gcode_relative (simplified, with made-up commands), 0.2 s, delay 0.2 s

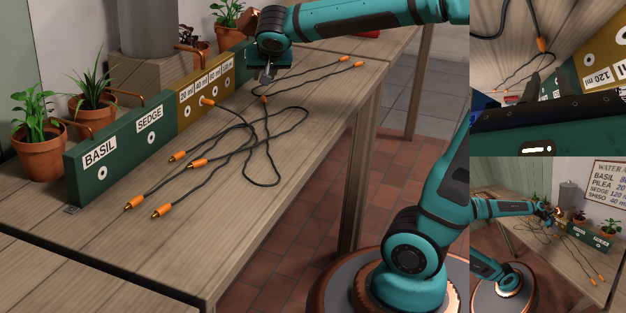R 530 -144 80, 35 -55 -76, 85 53 1, 30. Camera -23 1138 627, 39 -78 -49, -89 -45 1

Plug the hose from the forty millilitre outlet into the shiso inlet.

G91 G1 X-2.0 Y1.8 Z-26.1 A-0.2 B-0.1 C-1.1 S30.3
